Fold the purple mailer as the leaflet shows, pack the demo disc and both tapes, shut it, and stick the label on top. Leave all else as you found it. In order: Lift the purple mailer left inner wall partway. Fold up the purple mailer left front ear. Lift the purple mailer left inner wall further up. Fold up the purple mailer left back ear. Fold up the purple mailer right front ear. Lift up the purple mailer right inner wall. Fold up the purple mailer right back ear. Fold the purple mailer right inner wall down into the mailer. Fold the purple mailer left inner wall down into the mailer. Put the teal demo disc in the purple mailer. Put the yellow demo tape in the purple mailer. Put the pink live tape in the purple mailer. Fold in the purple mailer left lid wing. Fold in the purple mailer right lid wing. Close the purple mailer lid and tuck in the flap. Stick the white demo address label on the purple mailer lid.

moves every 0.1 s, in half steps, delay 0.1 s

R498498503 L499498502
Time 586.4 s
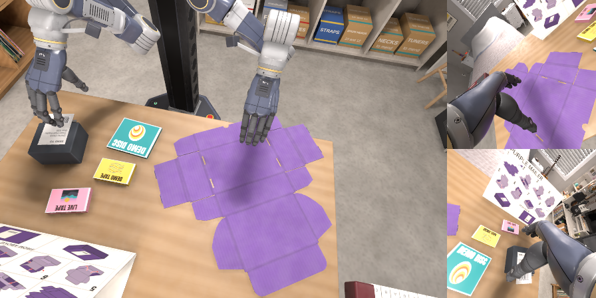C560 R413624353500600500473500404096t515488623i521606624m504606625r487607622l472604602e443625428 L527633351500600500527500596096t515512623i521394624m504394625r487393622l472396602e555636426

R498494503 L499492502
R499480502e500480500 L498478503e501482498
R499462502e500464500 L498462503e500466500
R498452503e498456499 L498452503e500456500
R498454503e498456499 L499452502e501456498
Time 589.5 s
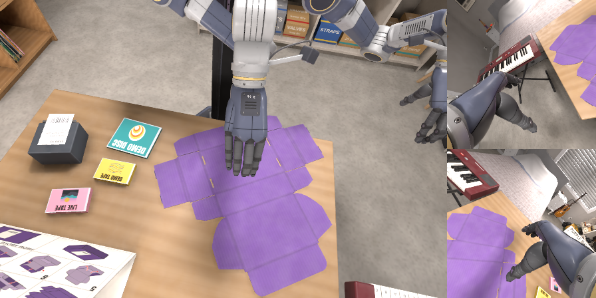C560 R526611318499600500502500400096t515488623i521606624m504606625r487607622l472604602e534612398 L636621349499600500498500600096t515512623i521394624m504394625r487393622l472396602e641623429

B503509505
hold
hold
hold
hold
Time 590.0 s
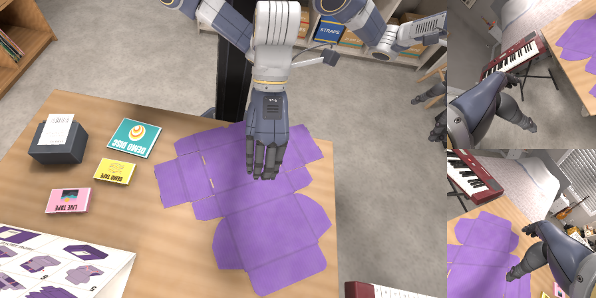C560 R530611317500600500503500400096t515488623i521606624m504606625r487607622l472604602e537612397 L639620349500600500497500600096t515512623i521394624m504394625r487393622l472396602e644623429

R498504499500496500500t500501500i500499500m500499500r500499500 L495504504500502500500t500499500i500501500m500501500r500501500
R471534490497480498500t500509501i500491501m500491500r500491500l500493504 L463516515497508501500t500491501i500509501m500509500r500509500l500507504
R442564480491462495500t500512501i500487501m500488500r500488500l500491505 L428530527495516501500t500488501i500513501m500512500r500512500l500509505
R431578475490452494500t500515501i500486501m500488500r500488500l501491504 L411538533493520500500t500485501i500514501m500512500r500512500l501509504
R429578474490450494500t500512500i500489500m500488500r500488500l501490504 L408540533495522501500t500488500i500511500m500512500r500512500l501510504e453556528
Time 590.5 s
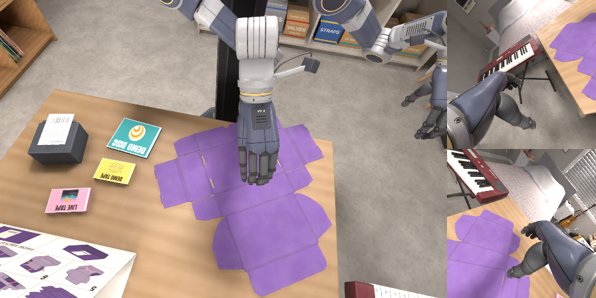C560 R524620313502600497523496403082t515498624i521594625m504596625r488596622l472597606e532620394 L630625353499600497505503600082t515502624i521406625m504404625r488403622l472403606e638632433

R432578473490452494500t500505500i500498500m500499500r500493500l500495502 L412540534493522503500t500495500i500502500m500501500r500507500l500505502e449554528
R434578474490452494500t501517500i500492500m500495500r500495500l500495502 L415542533493522503500t500483500i500508500m500505500r500505500l500505502e441556528
R434580474491450495500t500503500i500499500m500499500 L415542533493520503500t500497500i500501500m500501500
R432580473491450495500t500515499i500492500m500494500 L413540532493520503500t501485499i500508500m500506500
R434580474490452494500t499494500i500501500m500497500e434512451 L412540534495522504500t500506500i500499500m500503500r500501500
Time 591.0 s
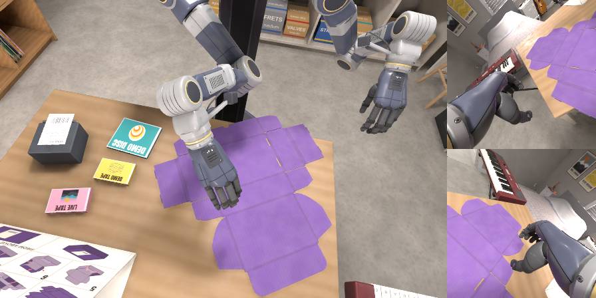C560 R506642305510599491564487424058t516514625i521584626m504588625r488587622l472588609e516629383 L606637361496600491525509596058t515486625i521416626m504412625r488413622l472411609e619648441

R439574477491456492500 L415540533496520502500m500502500
R458558484493470496500t500491500 L432530527495516501500
R476542493497484498500 L451522520496512500500
R488532497497490498500 L459520518497512501500
R488532497498492499500 L456520516499512502500e323508438
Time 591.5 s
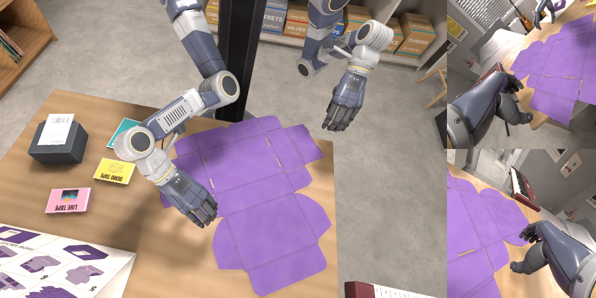C560 R494659300517598490582480447062t515508624i521585626m504586625r488586622l473588610e504631376 L588646367494599487539515591062t515491625i521415626m504414625r488414622l473412610e581660437

R492534498497494501500 L449522519497512501500e325482454
R496538500 L443526522496514502500e344464488
R499536502500500500500 L438528526496514502500e376454528
R501522503 L434534528496516500500e389442557
L431542529496518500500e394426567
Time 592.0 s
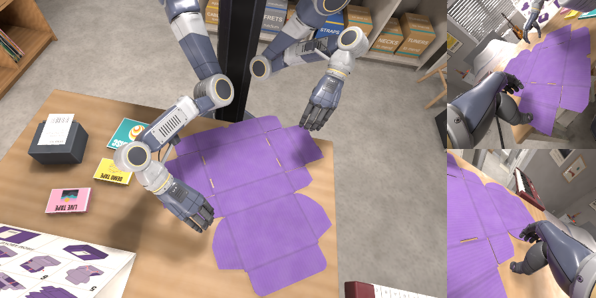C560 R493669300518598490584479450062t515508624i521585626m504586625r488586622l473588610e502634377 L573653372490598484549519585062t515491625i521415626m504414625r488414622l473412610e540649437

L444546523497514501500
L463550515497510501500
L483554509
L495550504e482480510
L501532503e491490499
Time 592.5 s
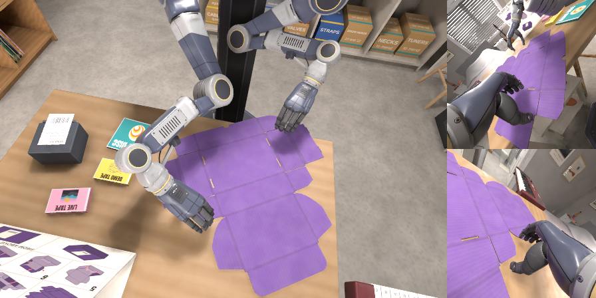C560 R493669300518598489584479450062t515508624i521585626m504586625r488586622l473588610e502634377 L562667377488598483557521579062t515491625i521415626m504414625r488414622l473412610e526636447

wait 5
R501498503
hold
hold
hold
R501502503 L499502502
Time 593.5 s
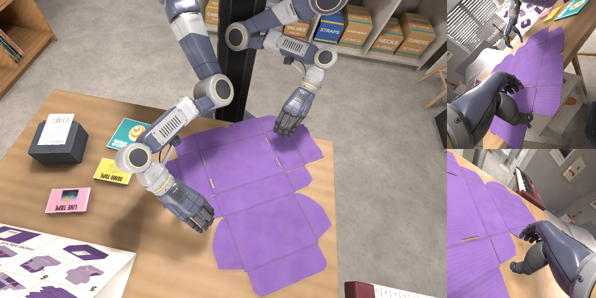C560 R493669300518598489584479450062t515508624i521585626m504586625r488586622l473588610e502634377 L562669377488598483557521579062t515491625i521415626m504414625r488414622l473412610e525635447

R500506504 L499506502
R500508504 L499508502
R501510503 L500508500
R501510503 L500508500
R501510503 L499508502
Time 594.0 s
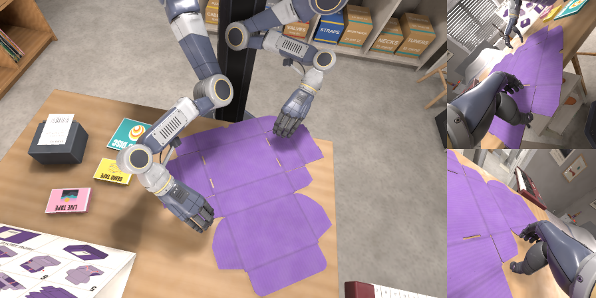C560 R493672300518598489584479450062t515508624i521585626m504586625r488586622l473588610e502635378 L562671376488598483557521579062t515491625i521415626m504414625r488414622l473412610e525635448

R501510503 L499508502
R500510504 L499508502
R500510504
R502510504
R502512504
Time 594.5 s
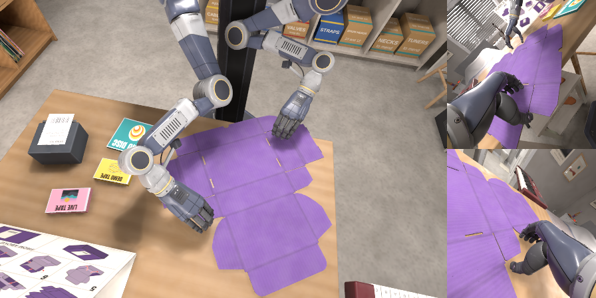C560 R493674301518598489584479450062t515508624i521585626m504586625r488586622l473588610e501636379 L561673377488598483557521579062t515491625i521415626m504414625r488414622l473412610e525635448

R500498500
R500498500
hold
hold
hold
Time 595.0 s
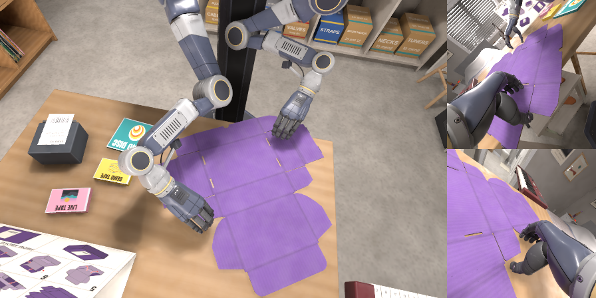C560 R493674301518598490584480450062t515508624i521585626m504586625r488586622l473588610e501636379 L561673376488598483557521579062t515491625i521415626m504414625r488414622l473412610e525635448

hold
R503500507 L498500496
R506500510 L495502492
R508500514 L494504490
R506500513 L497504486500502500500
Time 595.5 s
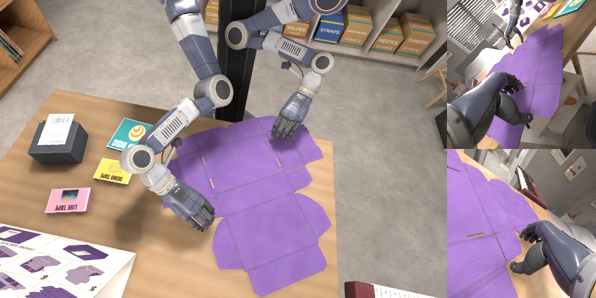C560 R494674302518598489584479450062t514508624i521585626m504586625r488586622l473588610e502636380 L561673375488598483557521579062t515491625i521415626m504414625r488414622l473412610e525635448

R499500509500494500500t501499500 L509502470500512500500
R495500501500486500500 L520500451499522502500
R490500497500482500500 L527500439499528502500e608588448
R490500497500482500500 L528500438499530502500
R491500499498484499500 L525500443497528501500t498498500
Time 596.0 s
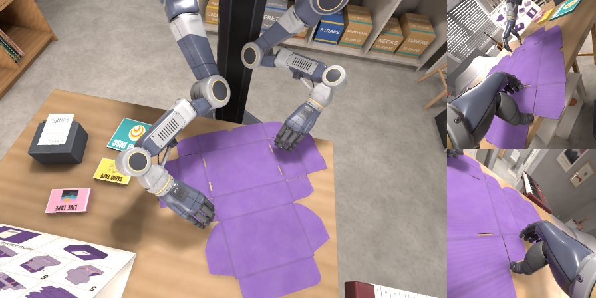C560 R492674303519598492590480460062t516508624i521585626m504586625r488586622l473588610e499635377 L565673362485598486572521566063t517493625i521415626m504414625r488414622l473412610e549654438

R495500501498484499500 L524500449497526501500
R495500501500484500500 L521502450499526502500
R495500501500486500500 L520504451499524502500t498498499
R495500501500490500500 L516502461499518502500t497499499
R497498501500494500500 L508498479
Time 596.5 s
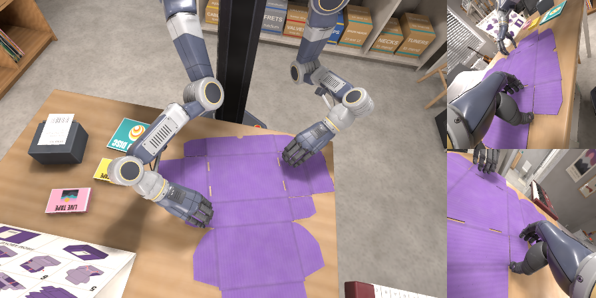C560 R491674303519598494594480473062t516508624i521585626m504586625r488586622l473588610e494633373 L571674349483598492585519549061t517490624i521415626m504414625r488414622l473412610e595659433

R495494497 L502494497t496501500
R491488492t499499501 L504488509
R490478494t499500500 L504478512t500501501
R495468497 L505468508t502501501
R498464499 L504464505t502500500
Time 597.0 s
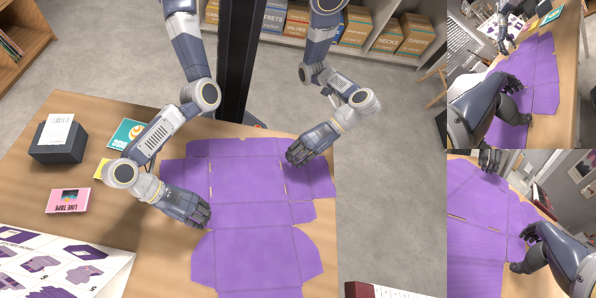C560 R489669301520598494594480474062t515508625i521585626m504586625r488586622l473588610e493631371 L572670350482598490585521548062t514492625i521415626m504414625r488414622l473412610e597658432

R498462499 L502462504
R498470499 L500470504
R497486501 L498486503
hold
hold
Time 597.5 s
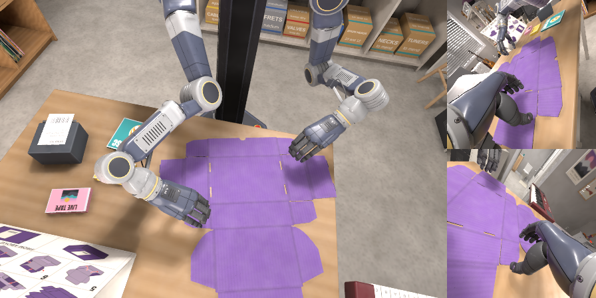C560 R489664301520598494594480474062t515508624i521585626m504586625r488586622l473588610e493629370 L573664350482598490585521548062t515492624i521415626m504414625r488414622l473412610e601657431

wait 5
Ri500502500m500499500
Rt500495501i498507501m500488496r500493499
Rt500488501i496514500m501470481r500472489l502481500
Rt500483499i495516498m501464463r502456466l506458486
Rt500486497i496512497m502474461r503464451l506453461
Rm501488473r502484459l503474453
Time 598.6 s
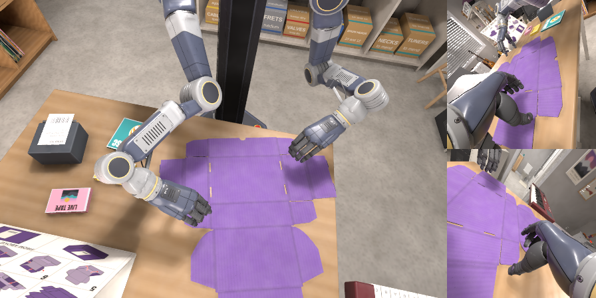C560 R489664301520598494594480474067t515493625i517601625m505550597r489547598l477554603e493629370 L573664350482598490585521548062t515492624i521415626m504414625r488414622l473412610e600657431

Rt500496499i499503499l501494467
Rm500498493l501501489
Rm500500495r500500498l501500498
Rl500500498
Rl500501497 Lt500501500i500498500m500501500
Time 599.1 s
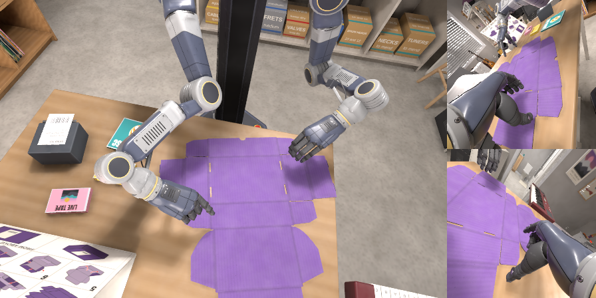C560 R489664301520598494594480474072t515487623i515606624m506543574r490540567l479538562e493629370 L573664350482598490585521548062t515492624i521415626m504414625r488414622l473412610e601657431

Rl500500499 Lt500505501i498493501m500512496r500507499
Rl500501499 Lt500512501i496486500m500530481r500527489l502519500
Lt500517499i495484498m501536463r502543466l506542486
Lt500515498i496488497m502526461r503536451l506547461
Lm502512473r502516459l503526453
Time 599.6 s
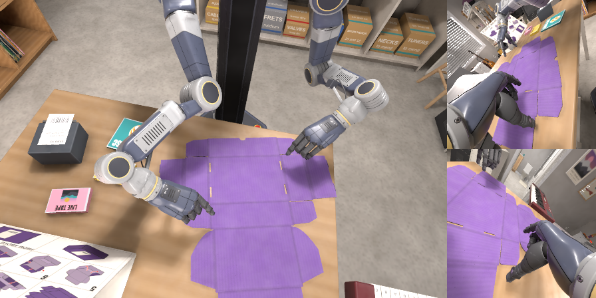C560 R489664301520598494594480474072t515487623i515606624m506544574r490540566l478539559e493629370 L573664350482598490585521548069t515509624i516397624m505453590r489458588l478455594e600657431

Ll501506467
Lm500502493l501499489
Lm500500495r500500498l501500498
Ll500500498
Ll500500498
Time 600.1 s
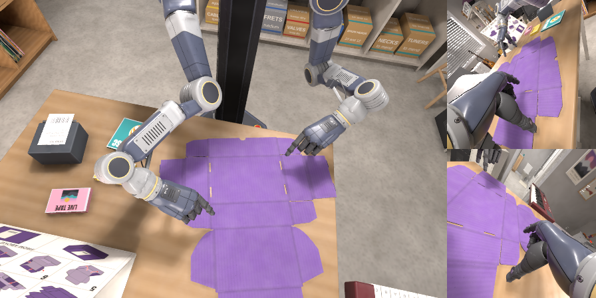C560 R489664301520598494594480474072t515487623i515606624m506544574r490540566l478539559e493629370 L573664350482598490585521548072t515512623i515395624m506457574r490460566l479462560e600657431

hold
R502498504t500503501i500492502 Lt501497501i500507502l500499499
R516500516499496502500t500512502i500483500 L500504504499502497500t501489501i500517499
R533502531500490504500i500484497e527510516 L502508508i500517497
R540504538502486508500t500511500i500488491e533512522 L503510511501502498500t500488500i500513491
R543504537501486510500t500508497i501488484e530514525 L503510511501504498500t500490495i501512484
R541504536502488508500t500509491i501489487 L501510510502504497500t499488489i501510487
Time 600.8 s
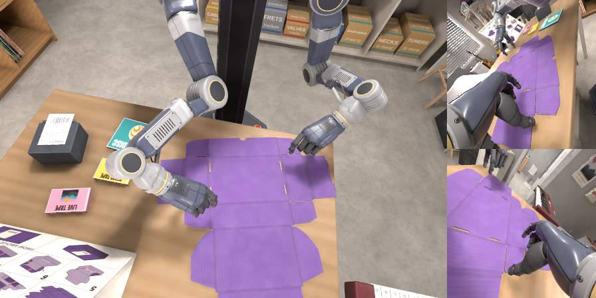C560 R496665307516599496597484481047t515501625i515584618m506543574r490540566l478539559e500632375 L573666352483598491586519547047t516499624i515416618m506456574r490460566l478461560e599658432

R540504538500488507500t501513483i500497493 L501510510t500488484i500503493
R540504538500486507500t501510485i500498498 L502510508502502497500t500490487i500502498
R540504538502486508500t500507494i500497499 L502508508502504497500t500495498i501505499r500500499
R541502536502486508500t499504505i501490497m500500498r500501498l501500499 L504508509t500501500i500502500r500500499
R542504539500486507500t500502498i500499500m500500501r500501500l501500500 L503510511499502497500t500499499i500502500
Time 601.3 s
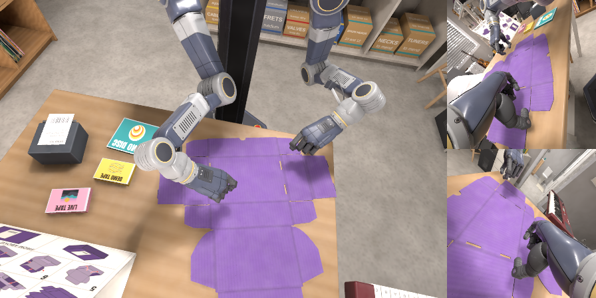C560 R507666317508600498599492493027t516517609i516575607m506544574r490540566l478539559e506637383 L574669354485599493588516544027t516483610i517426607m506456574r490460566l478461560e597658433

R542504539500488507500t500504496i500497499m500500499r500500499 L501510510500504496500t501490495i501507497m500500498r500500498l501500498
R538504537502488508500t500496496i499505501m500500501r500500501e521508527 L499510509502504497500t501498497i500498500m500500501r500500501l501500500
R533508531501490505500t500498499i500502500 L502510508502502497500m500500501
R527514525501492505500t500499499i499503501 L502510508501502498500l500500501
R516520516501494503500 L501508510501504498500
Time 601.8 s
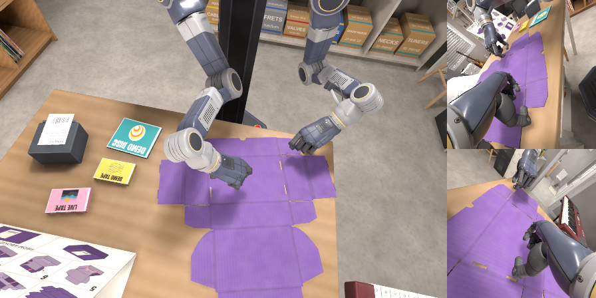C560 R517668326501600499600499504027t516517607i516574607m506543574r490540566l479539559e510640391 L575672356488599494590514542025t517481606i516425607m506457574r490460566l479461559e595659434

R508524507 L501508510502504497500
R502528504 L500508507
R501528503 L500508507499502497500
R499518502 L500504507
L500502504501502498500
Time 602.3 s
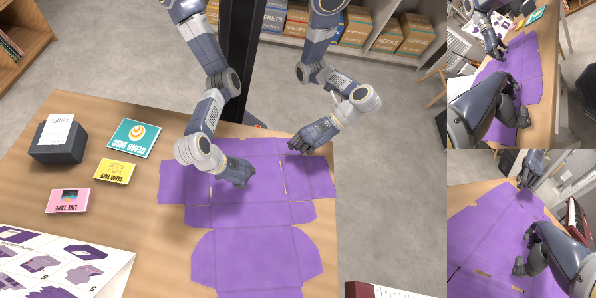C560 R519675328500600500600500506026t516518606i516575608m506543574r490540566l479539559e509642393 L576674358490599495591511540026t517482606i516424608m506456574r490460566l479461560e592659434

hold
hold
L498500503
hold
hold
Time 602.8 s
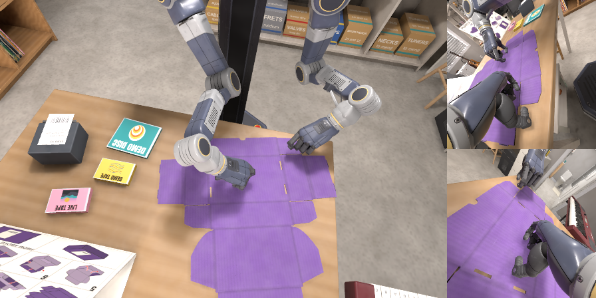C560 R519675328500600500600500506026t516518606i516575608m506543574r490540566l479539559e509642393 L576675358490599496591511539026t517482606i516424608m506456574r490460566l479461560e593659434

hold
R501514503
R501528503
R501526503500498500500
R499518502
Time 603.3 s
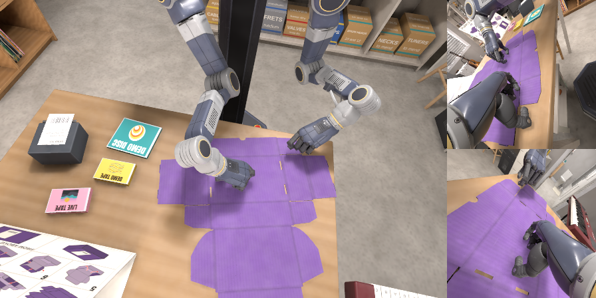C560 R520679328500600500600500506026t516518606i516575608m506543574r490540566l479539559e508643394 L576675358490599496591511539026t517482606i516424608m506456574r490460566l479461560e593659434

R499516502
R499520502t501500500
Ri500501501
R499520502502500501500
Rt502500501 L501500498
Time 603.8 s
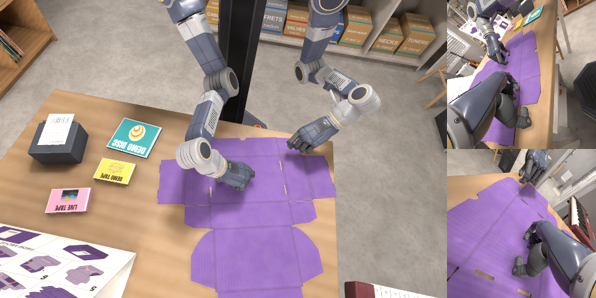C560 R520680328500600499600500506025t516519606i517575607m506543574r490540566l479539559e508643394 L575675358490599496591511539026t517482606i516424608m506456574r490460566l479461560e593659434

R498520503i499501502
hold
Rt501500501
L497502501
R499524502t501499501i499501503 L496518500
R499528502 L491532499
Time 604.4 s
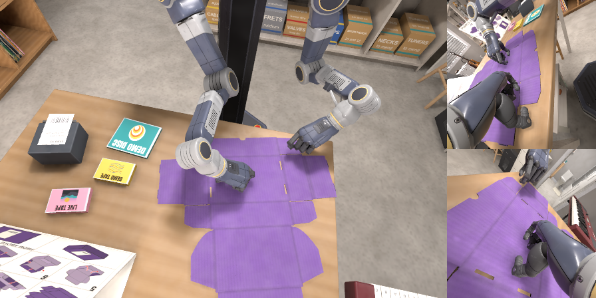C560 R520680328500600499600500506025t516519606i517575606m506543574r490540566l479539559e508644394 L575675358490599496591511539026t517482606i516424608m506456574r490460566l479461560e591659434

R499530502 L487526499
Ri499502503 L483512497
L480504498
Rt500499501 L479504497
L486504496t501499500
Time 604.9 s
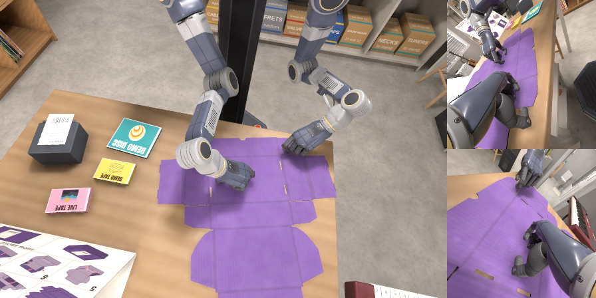C560 R520680327500600498600500506025t517519606i517575607m506543574r490540566l479539559e508644394 L572680359491599496591510540027t516483606i516424608m506456574r490460566l479461560e586660435

Ri498503503 L488504497
hold
Rt500500501i498504504 Lt502497499
Lt502496499
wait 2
Ri498505504 L488500497499500506500t502495499
L488494497496500511500
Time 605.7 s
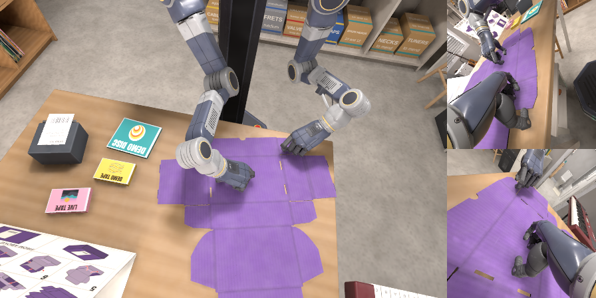C560 R520680327500600498600500506025t516518606i516574607m506543574r490540566l479539559e508644394 L572679359491599496591510539028t515484607i516424608m506456574r490460566l479461560e585660435

L486488496495500516500
L486482496493500519500t503494498
Ri498506504 L488478497489500526500t503493497
L485474498488500532500t503492496
Rt500500502i498507505 L480470498486500536500t502492496
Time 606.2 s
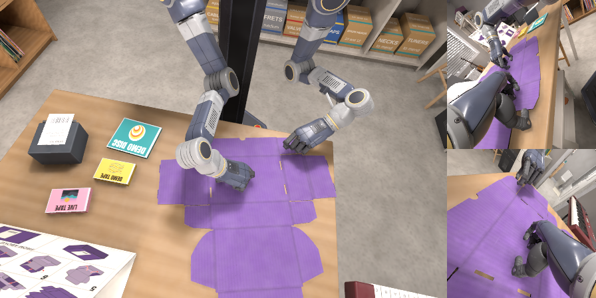C560 R520680327501600498600500506025t516519606i516574607m506543574r490540566l479539559e508644394 L571675358474596488588528538029t517484608i516424608m506456574r490460566l479461560e581660435

L483468497485498533500t500497499
L485466498488500528500t498503501
Rt500499502i498507505 L480466498492500521500t498504502
L472470497496500514500
Ri498508505 L462474494498500508500
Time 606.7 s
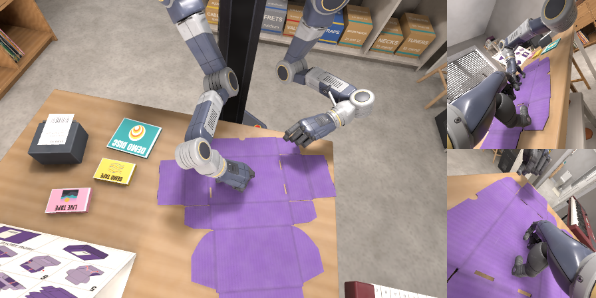C560 R520680327501600499600499506025t516519606i516574607m506543574r490540566l479539559e508644394 L564666358451584478577554534025t516480606i516424608m506456574r490460566l479461560e574660435

L453482493499500502500
L449492493503500495500
Rt500499502i497509505 L446504493508500484500
L446514493511500474500
L448524494514500469500
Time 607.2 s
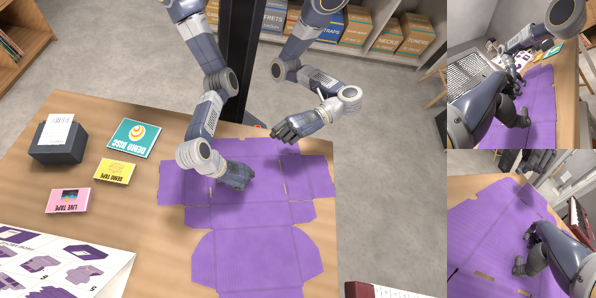C560 R520680327501600499600499506025t516519606i516574607m506543574r490540566l479539559e508644394 L551663356456588481581548535026t516481606i516424608m506456574r490460566l479461560e570660436

L450530494514500469500
Rt500498502i497510505 L455536494511500469500
L459542494509500473500
L470542496508500479500
Ri497511505 L480540495506498485500
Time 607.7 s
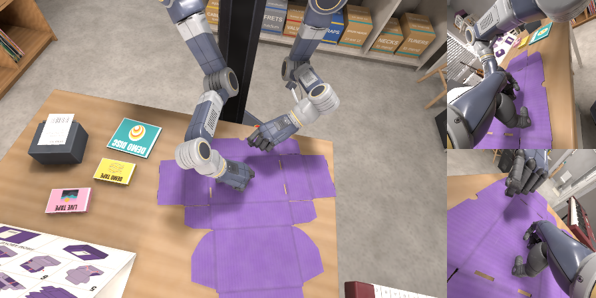C560 R520680327501600499600499506025t516519606i516574607m506543574r490540566l479539559e508644394 L539673356482598492590519539026t516481606i516424608m506456574r490460566l479461560e583660435

L489534496505498491500
L492524498503500495500
Rt500498503 L497512498
Ri497512506
L502504497
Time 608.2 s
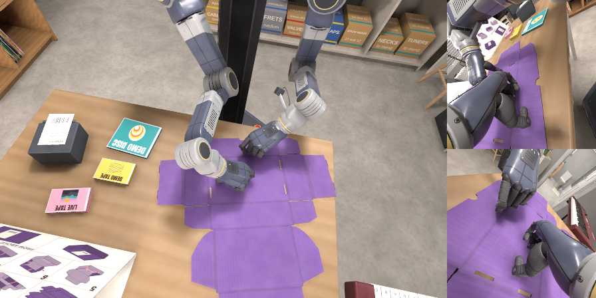C560 R520680327501600499600499506025t516519606i516574607m506543574r490540566l479539559e508643394 L537679356489599495591512540025t516481606i516424608m506456574r490460566l479461560e585660434

Ri497512505 L507496497t501501501
Ri497513505 L518474497501504498500
R499528502 L533452496502506497500
R499522502t500497503 L545450494502504497500
R503512502t501497503i497513505e507498504 L551460489502504497500
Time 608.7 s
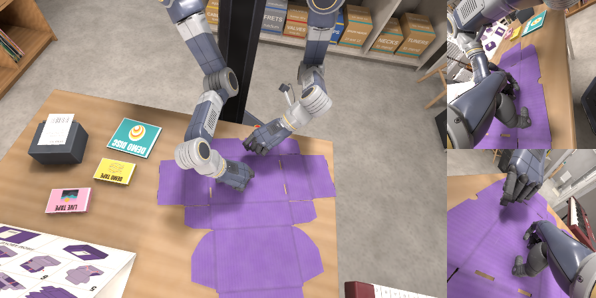C560 R520680327501600499600499506025t516519606i516575607m506543574r490540566l479539559e508644394 L543672356491600496592510537026t516482607i516424608m506456574r490460566l479461560e598658427

R527502498 L550476467504506493500t500500499
R555494493t500497502 L550488444503508490500
R583494489t500505498i500499500r500500499 L556496441503506490500
R600496488t500513495i502486495m500500497r500500497l500500498 L569502455502502492500
R608496487t501519492i504477491e534470494 L586508481500498496500
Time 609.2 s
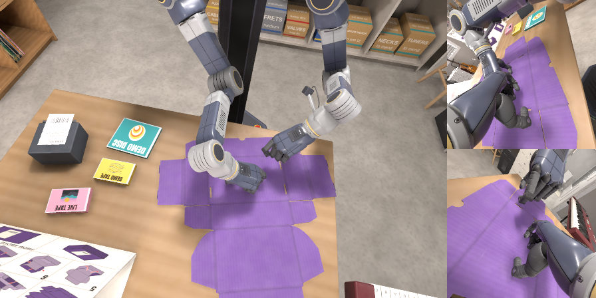C560 R533678325500600500600500507028t517519608i515581611m506543574r490540566l479539559e514640393 L558668344498600500594502533026t517481606i516424608m506456574r490460566l479461560e613650412

R607496485t501518493i503480491m500500497r500500497l500500497e533464487 L599514501500492500500
R607496485t499490502i499506501m500500503r500500502l500500502e529462482 L604518509500492504500
R602498486m500500502r500500502l500500502e524462479 L603522510498494508500
R572506489m500500502 L600524508495494509500
R539516493m500500501r500500501 L589526507494494510500
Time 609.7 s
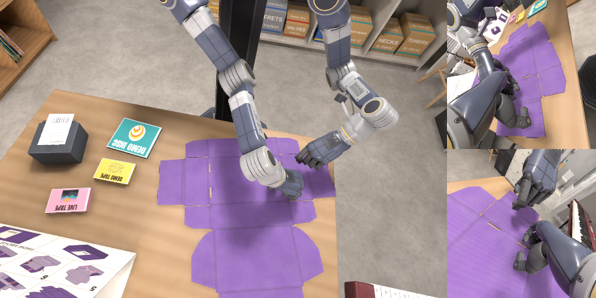C560 R562678321500600500600500507022t516522606i517573607m506543573r490540565l479539559e521630389 L586672344495600498592506538026t517481606i516424608m506456574r490460566l479461560e615651423

R514524497 L555530505
R503528499 L519534504499500502500
R499530502i500501501 L496528500500500500500
L486518496
L481510496
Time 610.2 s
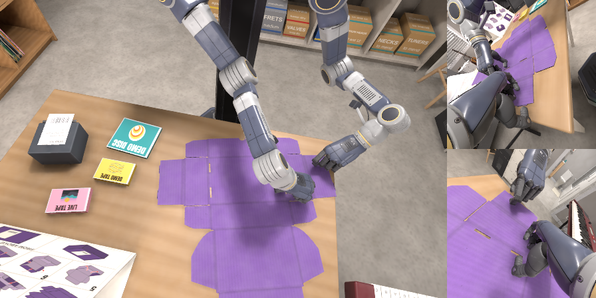C560 R565680320500600499600500506025t517519606i517575606m506543574r490540566l479540559e520629388 L594679345490599495591511540026t517481606i516424608m506456574r490460566l479461560e613652426

Ri499501502 L480504498
L482504499
Ri499502503
Ri499503503
Rt499500501 Lt502497500
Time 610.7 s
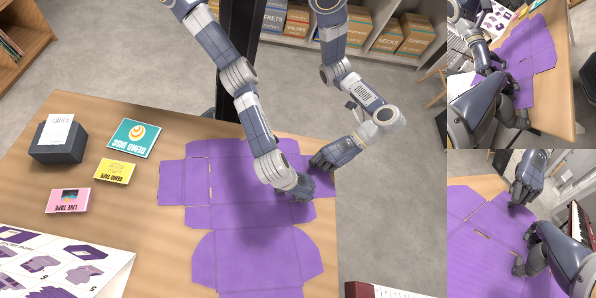C560 R565680320500600499600500506024t517519606i517573607m506543574r490540566l479540559e520629388 L593680345491600495591510540028t515484607i516424608m506456574r490460566l479461560e612652426

Rt498500501i498504503
Ri498505503 Lt503496499
Rt498499501
Ri498506503 Lt503495499
L489504498501500503500
Ri498507504 Lt502495499
L489500498499500506500
L488496500497498510500t502494498
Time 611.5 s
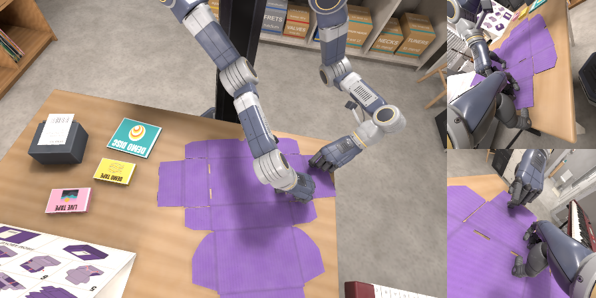C560 R565680320500600499600500506024t516519606i517573607m506543574r490540566l479540559e520629388 L593679345491599495591510540028t517483607i516424608m506456574r490460566l479461560e612653426

Ri498508504 L488492500497498510500
L488490500497498510500
Ri498509504 Lt500494498
Rt501499501
Ri498510504 Lt499494498
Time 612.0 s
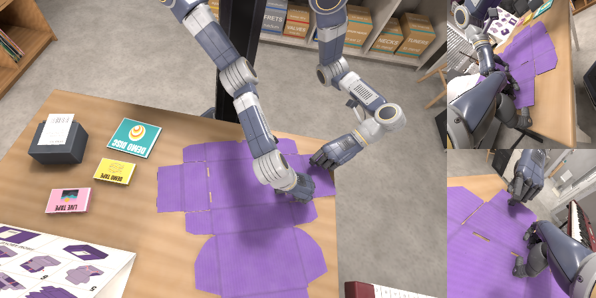C560 R565680319500600499600500506025t515519606i517574607m506543574r490540566l479540559e520629388 L592678345485599492590517541027t518482607i516424608m506456574r490460566l479461560e610654427

Lt499494497
R499530506i497510504
Rt502499502i498511505 Lt498494497
hold
L489496496501500503500
Ri497511505 L489490498496498511500
L488486500491494518500t498495497
